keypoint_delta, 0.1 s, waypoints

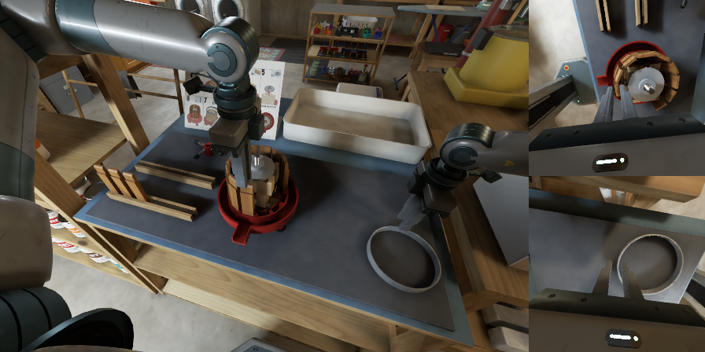R 379 523 331, 0 100 1, -29 1 -96, 24. L -47 363 342, 0 100 0, 30 0 96, 16. Base. Head 17 46. Camera 583, 0 72 69, 100 0 0

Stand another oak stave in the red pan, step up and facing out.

R499500500501500500500500500 L411484525497499501498499500 B500500500 E498499
